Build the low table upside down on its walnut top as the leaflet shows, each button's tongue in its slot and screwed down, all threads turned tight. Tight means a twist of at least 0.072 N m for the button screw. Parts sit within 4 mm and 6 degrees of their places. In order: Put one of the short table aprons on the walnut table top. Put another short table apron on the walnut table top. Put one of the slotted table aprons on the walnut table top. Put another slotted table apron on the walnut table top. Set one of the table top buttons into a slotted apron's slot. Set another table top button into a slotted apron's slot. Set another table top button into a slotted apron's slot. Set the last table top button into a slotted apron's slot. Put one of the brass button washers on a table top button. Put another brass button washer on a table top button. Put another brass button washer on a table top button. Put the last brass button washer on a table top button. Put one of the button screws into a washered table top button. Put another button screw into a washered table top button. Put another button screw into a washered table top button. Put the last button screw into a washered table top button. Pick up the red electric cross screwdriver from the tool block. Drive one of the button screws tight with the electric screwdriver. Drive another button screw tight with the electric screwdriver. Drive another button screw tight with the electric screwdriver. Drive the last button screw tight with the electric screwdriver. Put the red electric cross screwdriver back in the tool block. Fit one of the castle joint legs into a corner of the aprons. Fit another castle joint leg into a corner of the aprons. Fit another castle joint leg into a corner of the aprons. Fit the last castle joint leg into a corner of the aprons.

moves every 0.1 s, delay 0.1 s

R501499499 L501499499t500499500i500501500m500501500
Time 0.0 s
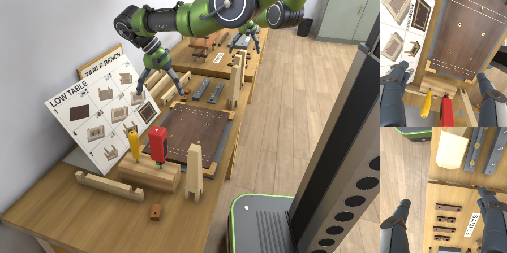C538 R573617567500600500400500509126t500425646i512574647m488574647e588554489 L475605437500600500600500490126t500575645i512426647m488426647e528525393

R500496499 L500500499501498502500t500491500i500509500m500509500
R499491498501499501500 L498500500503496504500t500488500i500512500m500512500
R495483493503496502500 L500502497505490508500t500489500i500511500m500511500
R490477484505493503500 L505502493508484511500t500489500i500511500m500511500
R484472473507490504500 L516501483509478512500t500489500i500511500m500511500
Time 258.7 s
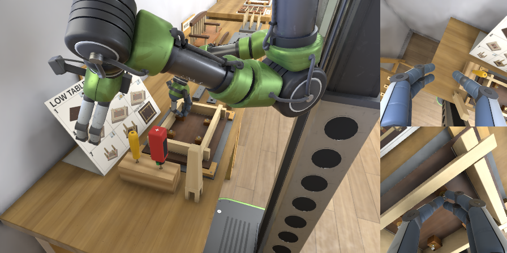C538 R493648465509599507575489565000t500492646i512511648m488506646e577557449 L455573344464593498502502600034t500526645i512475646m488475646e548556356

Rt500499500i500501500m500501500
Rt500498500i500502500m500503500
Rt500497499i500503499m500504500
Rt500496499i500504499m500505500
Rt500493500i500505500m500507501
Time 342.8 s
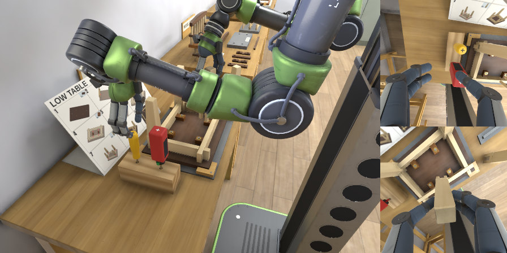C538 R517596442502600503571497570026t500479645i512522646m488522647e614555440 L463595376500600500534500594046t500532645i512469647m488469647e540557343

R487503422499469500500
R488505429499472500500
R490509441499477500500
R494510459499484500500
R497510477
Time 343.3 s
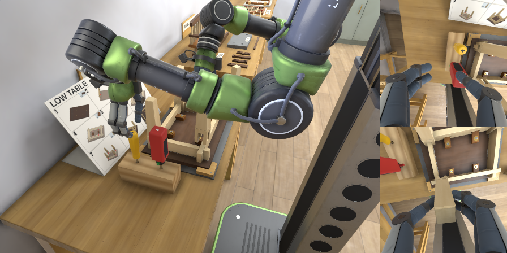C538 R512598413501600504538496593026t500479645i512522646m488522647e602557448 L463596376500600500534500594046t500532645i512469647m488469647e540557343

R499507490499496500500
hold
hold
hold
hold
hold
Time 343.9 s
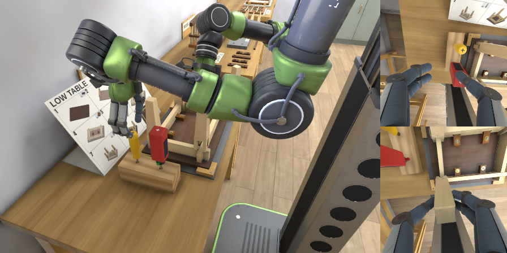C538 R511601409501600503532497595026t500479645i512522646m488522647e598558448 L463595376500600500534500594046t500532645i512469647m488469647e540557343

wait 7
R501500500501500500500
R501500500502501499500
R501502500t500517494m500483494
R501503500501501499500
R501505500
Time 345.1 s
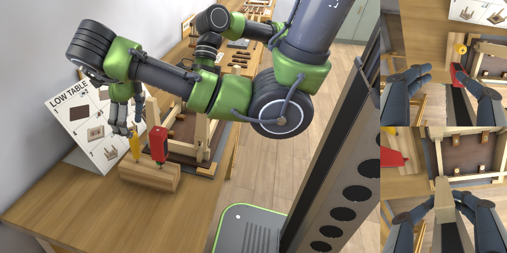C538 R511601409502600505533495594026t500479645i512522646m488522646e598558448 L463595376500600500534500594046t500532645i512469647m488469647e540557343

R501506500
R501506500
R501506500
R501506500
R501506500
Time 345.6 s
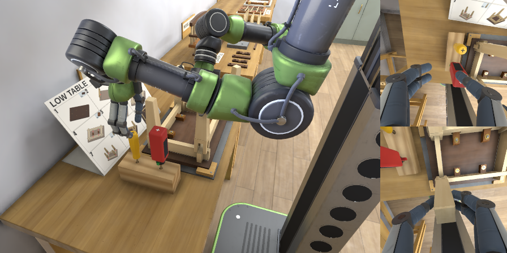C538 R511604409502600505533495594026t500479645i512522646m488522646e598558448 L463595376500600500534500594046t500532645i512469647m488469647e540557343

R501506500
R501506500
R501506500
R501506500
R502506500
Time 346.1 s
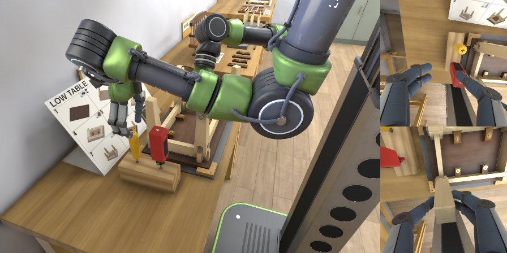C538 R511607409502600505533495594026t500479645i512522646m488522646e598558448 L463595376500600500534500594046t500532645i512469647m488469647e540557343

R502506500
R501506500
R501506500
R501506500
R501506500
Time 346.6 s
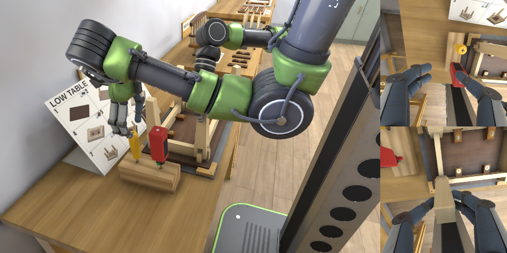C538 R511610409502600505533495594026t500479645i512522646m488522646e599558448 L463595376500600500534500594046t500532645i512469647m488469647e540557343

R501506500
R501506500
R501506500
R501505500
R501504500
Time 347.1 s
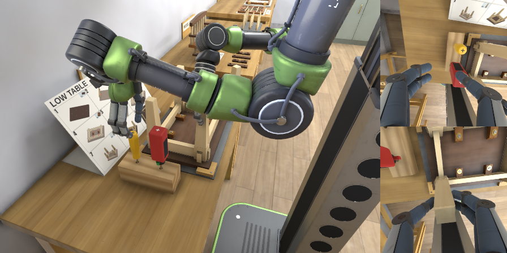C538 R511613409502600505533495594026t500479645i512522646m488522646e599558448 L463595376500600500534500594046t500532645i512469647m488469647e540557343

hold
hold
R501499500
hold
hold
hold
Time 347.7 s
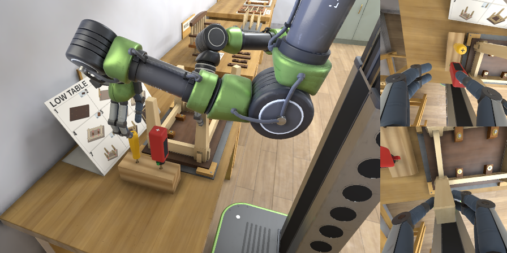C538 R511613409502600505533495594026t500479645i512522646m488522646e599558448 L463596376500600500534500594046t500532645i512469647m488469647e540557343

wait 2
R502500500t500510497i500490497m500490497
Rt500502500i500498500m500498500
Rt500499500i500501500m500501500
Rt500498500i500503500m500503500
Rt500497500i500503500m500503500
Rt500493500i500506500m500506500
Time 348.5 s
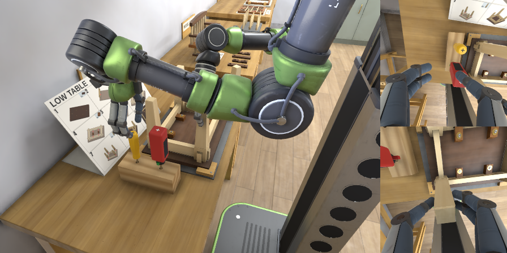C538 R511613409502600505533495594031t500476645i512524647m488524647e599558448 L463595376500600500534500594046t500532645i512469647m488469647e540557343

Rt500492500i500506500m500506500
hold
hold
hold
R501498500
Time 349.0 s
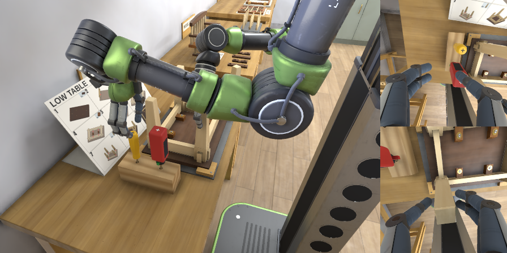C538 R511613409502600505533495594045t500468645i512530647m488531647e599558448 L463595376500600500534500594046t500532645i512469647m488469647e540557343

R501495500
R501487500
R501475500
R501466500
R501465500
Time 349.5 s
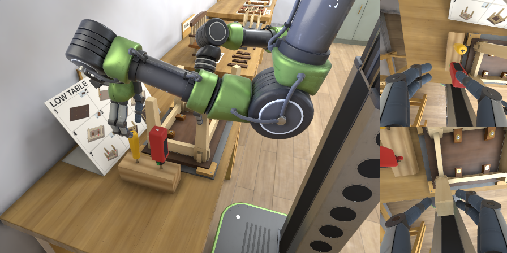C538 R511608409502600505533495594046t500468645i512531647m488531647e599558448 L463595376500600500534500594046t500532645i512469647m488469647e540557343

R501472500
R501483500
hold
hold
hold
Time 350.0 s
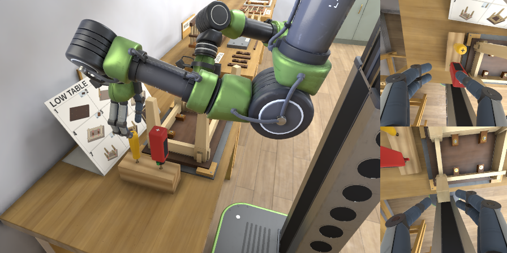C538 R511599409502600505533495594046t500468645i512531647m488531647e598558447 L463595376500600500534500594046t500532645i512469647m488469647e540557343

R505499508500495500500
R511498518500489500500
R521497535499479500500
R529497548499471500500
R534500554499465502500
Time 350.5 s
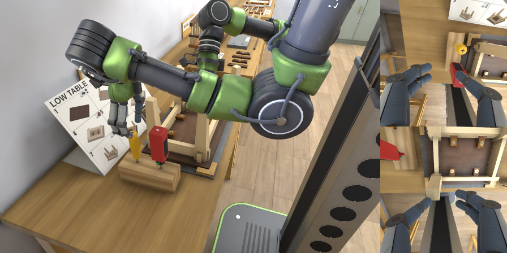C538 R515599416502600505519495598046t500468645i512531647m488531647e600557447 L463596376500600500534500594046t500532645i512469647m488469647e540557343

R534504552500462506500
R529509546502462511500
R523514541504463515500
R520518538508464517500
R519519538512464517500
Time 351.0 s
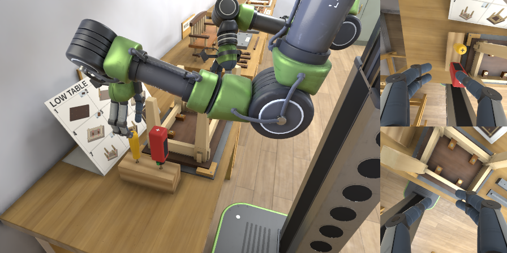C538 R527602437486599504467492594046t500468645i512531647m488531647e613555442 L463595376500600500534500594046t500532645i512469647m488469647e540557343

R522518538515464514500
R525516538517463510500
R530514537518462505500
R533512537519462501500
R529508540519462498500
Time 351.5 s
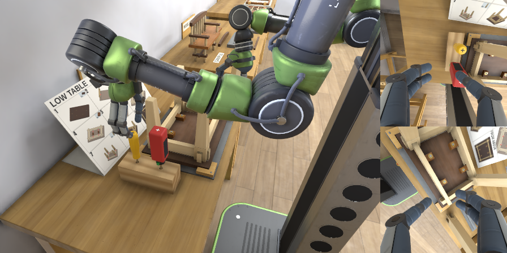C538 R536609453465593510427467560046t500468645i512531647m488531647e625550435 L463595376500600500534500594046t500532645i512469647m488469647e540557343

R522503545519462495500
R512497552518461493500
R506492557517462490500
R506488558514462486500
R510486557511463482500
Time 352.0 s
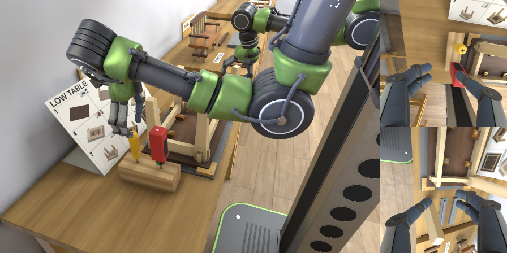C538 R543609473466593513406465503046t500468645i512531647m488531647e624550427 L463595376500600500534500594046t500532645i512469647m488469647e540557343

R515484555506464479500
R519484552501466478500
R518485547497468479500
R515489542494471483500
R510494532495478488500
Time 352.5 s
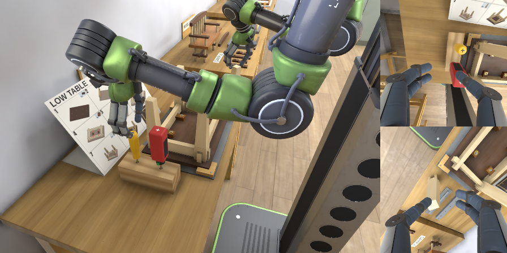C538 R550603494489599504412492454046t500468645i512531647m488531647e608555429 L463595376500600500534500594046t500532645i512469647m488469647e540557343

R506499522496486493500
R503501511
R502500505500497499500
hold
hold
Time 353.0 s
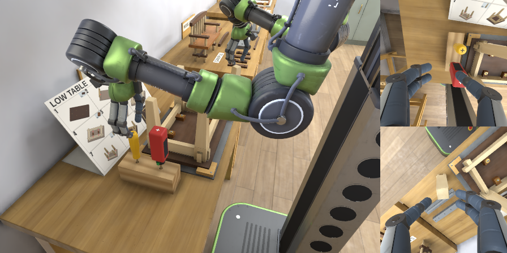C538 R552603502497600497420496440046t500468645i512531647m488531647e601557432 L463595376500600500534500594046t500532645i512469647m488469647e540557343

hold
hold
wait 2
R501507499
R501515499
R501525499500499500500
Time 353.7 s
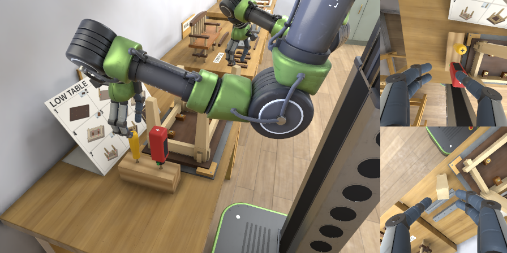C538 R552604502497600498420496440046t500468645i512531647m488531647e601557432 L463595376500600500534500594046t500532645i512469647m488469647e540557343

R501530499
R501532499
R501530499
R501523500
R500515500
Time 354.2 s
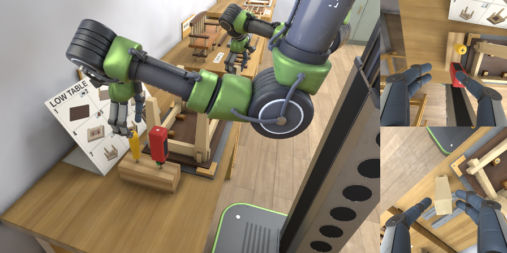C538 R552616502497600498421496439046t500468645i512531647m488531647e601556432 L463595376500600500534500594046t500532645i512469647m488469647e540557343

hold
hold
R501500499
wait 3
Rt500504500i500496500m500495500
Rt500505500i500495500
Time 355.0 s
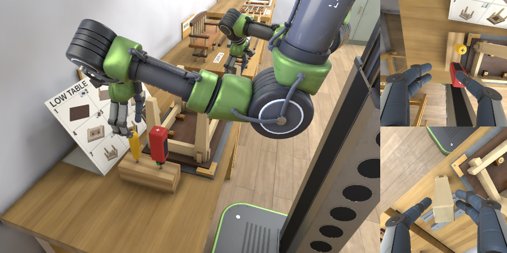C538 R552619502497600498421496439046t500468645i512531647m488531647e601556432 L463595376500600500534500594046t500532645i512469647m488469647e540557343

Rt500505500i500495500m500495500
Rt500505500i500495500m500495500
Rt500505500i500495500m500495500
Rt500505500i500495500m500495500
Rt500505500i500495500m500495500
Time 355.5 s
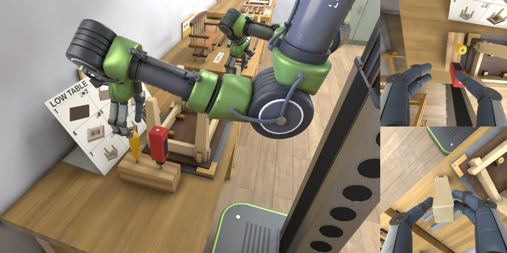C538 R552619502497600498421496439031t500475645i512524647m488523647e601556432 L463595376500600500534500594046t500532645i512469647m488469647e540557343

Rt500501500i500499500m500499500
Rt500508497i500494498m500494498
Rt500515494i500489496m500488496
Rt500520492i500485495m500485494
R501498500t500518493
R501495500t500518493i500485495m500484495
R501490499
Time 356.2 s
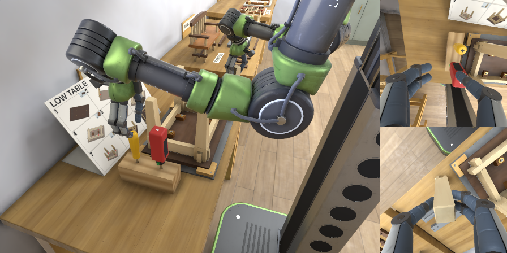C538 R552619502497600498421496439026t500478645i512521646m488521646e601556432 L463595376500600500534500594046t500532645i512469647m488469647e540557343

R499485496500498500500
R494476489500493500500
R487468480500487500500
R479463469500480500500
R472464459500476500500
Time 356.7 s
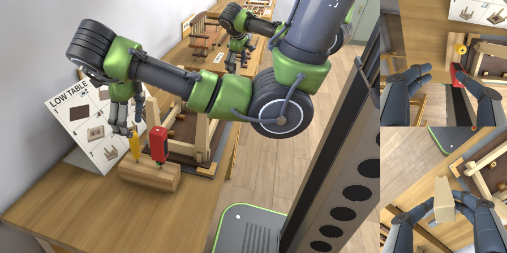C538 R550612499497600498425497434026t500478645i512521646m488521647e603556431 L463595376500600500534500594046t500532645i512469647m488469647e540557343

R467468452500473500500
R467473449500472500500
R472482452500474500500
R478492459499477500500
R487501472499485500500
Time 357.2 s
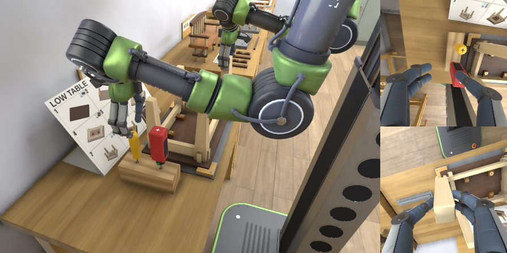C538 R537599480499600498454498411026t500478645i512521646m488521647e610555437 L463595376500600500534500594046t500532645i512469647m488469647e540557343

R493505484499491501500
R498505493
hold
hold
hold
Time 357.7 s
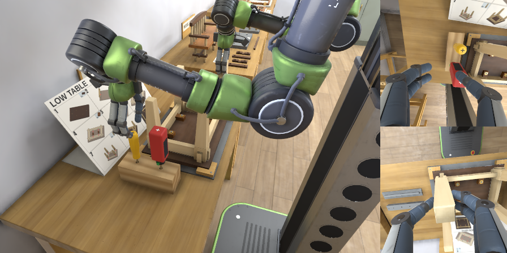C538 R533601473499600497467497406026t500478645i512521646m488521647e612555439 L463595376500600500534500594046t500532645i512469647m488469647e540557343

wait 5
R501500500499500500500
R500500501498500500500
R500502502
R501503501498500501500
R501505500
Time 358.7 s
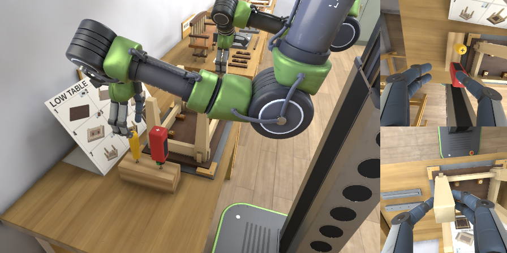C538 R533601473499600495467495406026t500478645i512521646m488521647e612555439 L463595376500600500534500594046t500532645i512469647m488469647e540557343

R502506499
R501506500
R501506500
R501506500
R501506499
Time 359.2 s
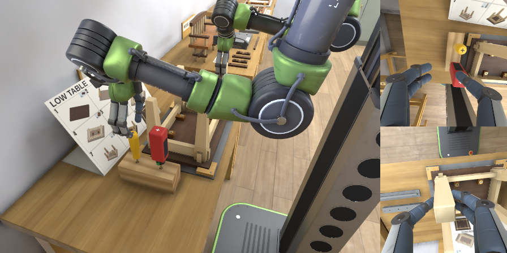C538 R533604473498600494467494406026t500478645i512521646m488521647e612555439 L463595376500600500534500594046t500532645i512469647m488469647e540557343

R501506499
R501506500
R501506500
R501506500
R501506499
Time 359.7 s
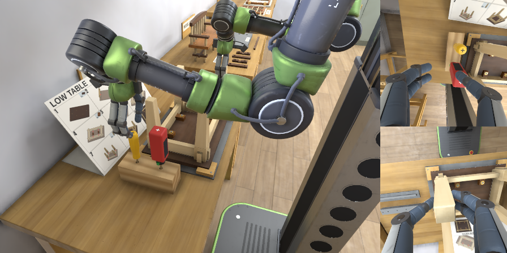C538 R533607473498600494467494406026t500478645i512521646m488521647e612555439 L463595376500600500534500594046t500532645i512469647m488469647e540557343

R501506499
R501506500
R501505500
R501505500
R501506499
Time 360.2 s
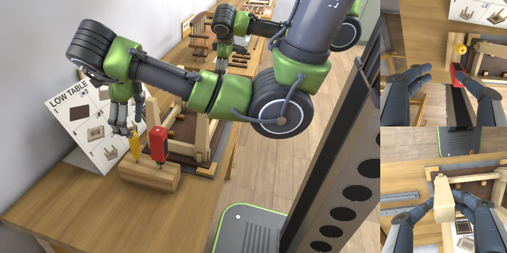C538 R533610473498600494467494406026t500478645i512521646m488521647e612555439 L463595376500600500534500594046t500532645i512469647m488469647e540557343

R501506499
R501506500
R501506500
R501506500t500517494i500484494m500483494
hold
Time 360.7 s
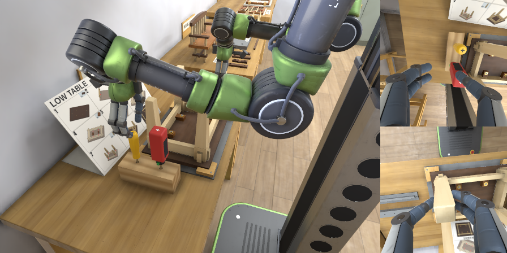C538 R533613473498600494467494406026t500478645i512521646m488521647e612555438 L463595376500600500534500594046t500532645i512469647m488469647e540557343

R501502499
hold
hold
R501499500
hold
hold
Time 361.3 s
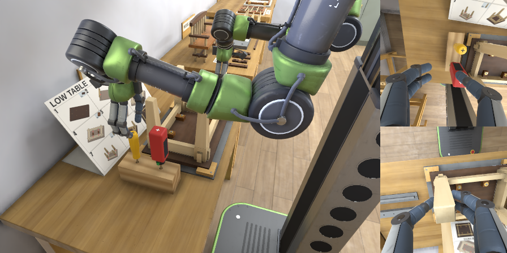C538 R533613473498600494467494406026t500478645i512521646m488521647e612555439 L463596376500600500534500594046t500532645i512469647m488469647e540557343

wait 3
R501500500t500511497i500490497m500490497
Rt500502500i500498500m500498500
Rt500499500i500501500m500501500
Rt500498500i500502500m500502500
Rt500497500i500503500m500503500
Rt500494500i500506500m500507500
Rt500493500i500507500m500508500
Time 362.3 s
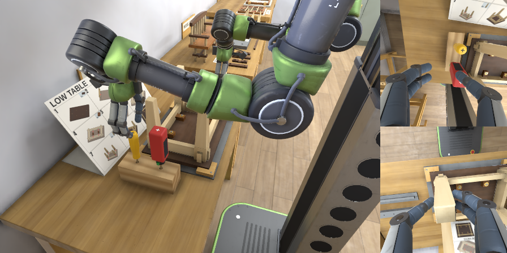C538 R533613473498600494467494406033t500475645i512525647m488524647e612555439 L463595376500600500534500594046t500532645i512469647m488469647e540557343

hold
Rm500503500
hold
R501498499t500499500
R501495500
R501487500
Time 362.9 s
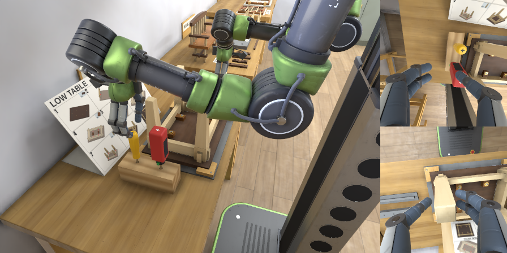C538 R533613473498600494467494406046t500468645i512531647m488531647e612555439 L463595376500600500534500594046t500532645i512469647m488469647e540557343

R501475500
R501466500
R501466499
R501472499
R501483499
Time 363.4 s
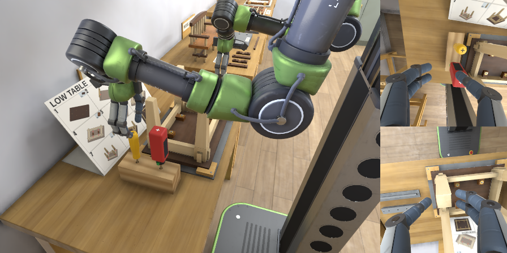C538 R533604473498600494467494406046t500468645i512531647m488531647e612555439 L463595376500600500534500594046t500532645i512469647m488469647e540557343

hold
hold
hold
R499493501501499500500
R498484502501499501500
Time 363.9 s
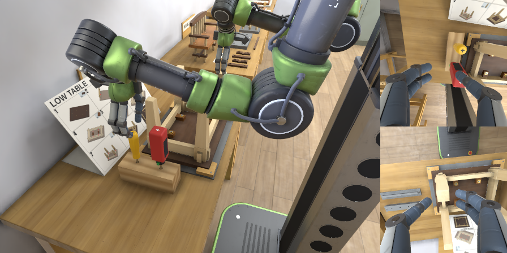C538 R533599473498600494467494406046t500468645i512531647m488531647e612555439 L463595376500600500534500594046t500532645i512469647m488469647e540557343

R496472503502498502500
R495463503502498503500
R495464503502497503500
R496471503
R498483502
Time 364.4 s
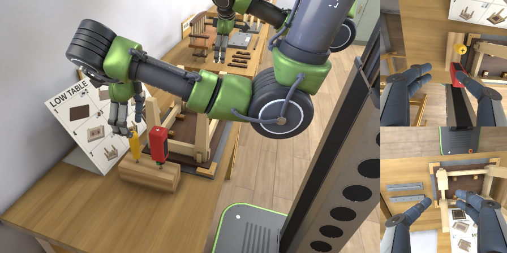C538 R531587474495600497471495405046t500468645i512531647m488531647e609556439 L463595376500600500534500594046t500532645i512469647m488469647e540557343

hold
hold
hold
R501499499
hold
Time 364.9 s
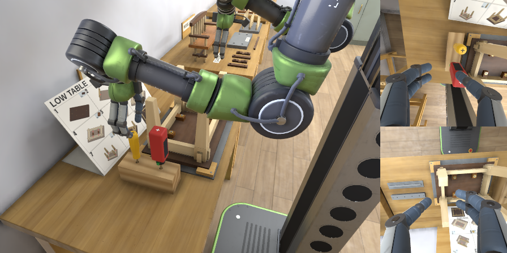C538 R531584475495600497471495404046t500468645i512531647m488531647e608556440 L463595376500600500534500594046t500532645i512469647m488469647e540557343

hold
hold
hold
hold
hold
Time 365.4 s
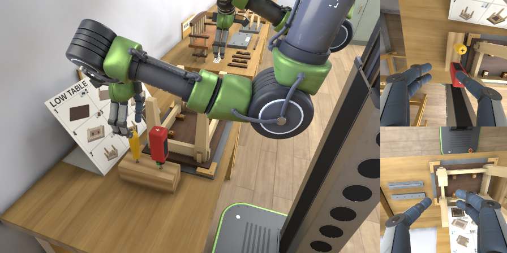C538 R530584474495600497471495404046t500468645i512531647m488531647e608556440 L463595376500600500534500594046t500532645i512469647m488469647e540557343

done
